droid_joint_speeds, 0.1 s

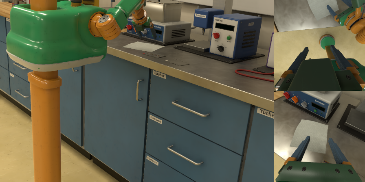R joints 127 -6 -133 80 -90 30 69, 519 79 923, 67 31 -68, 45 -89 3, 67. L joints 155 22 -130 58 -36 115 -153, 335 180 1099, 0 0 -100, 0 -100 0, 80. Torso joints 683. Camera -719 -1207 1265, 64 69 -34, 75 -66 6

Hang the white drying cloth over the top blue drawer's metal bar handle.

[-1.11, -0.42, 0.30, -0.98, -1.85, 0.40, 1.10, 0.20, 0.00, -0.02, -0.01, -0.02, 0.02, 0.00, 0.00, 0.00, -0.002]
